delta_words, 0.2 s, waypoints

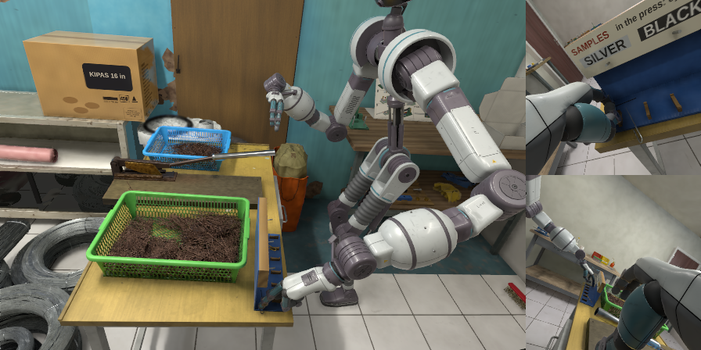R 105 570 1347, 1 82 -57, -12 -57 -81, 86, tips 22 4 153, 30 111 155, 6 111 155. L 140 807 598, -13 99 5, 95 11 29, 0, tips 45 -96 117, 40 -136 150, 7 -50 80. Base. Camera 816, 4 53 85, 100 -8 0

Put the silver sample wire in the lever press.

R near 1 open 1t500500500i500500500m500500500 L right 1 down 3 near 8 tipaway 1 cw 1 tipright 1t500500500i498503501m500500500 B500500500
